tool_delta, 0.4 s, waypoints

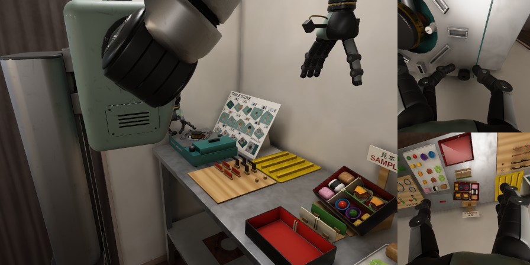R 335 98 669, 0 100 0, -34 0 94, 126, tips 0 -75 145, 23 74 147, 0 74 147, -23 74 147. L -138 490 1346, -1 98 17, -89 7 -44, 32, tips 0 25 145, 23 -103 129, 0 -24 147, -23 -101 131. Base. Camera 1432, -1 34 94, 100 3 0

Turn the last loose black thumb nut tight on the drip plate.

R499501500i500500500m500500500r500500500 L467488506500500500499t500499500i500501501m500500499r500498498 B500500500
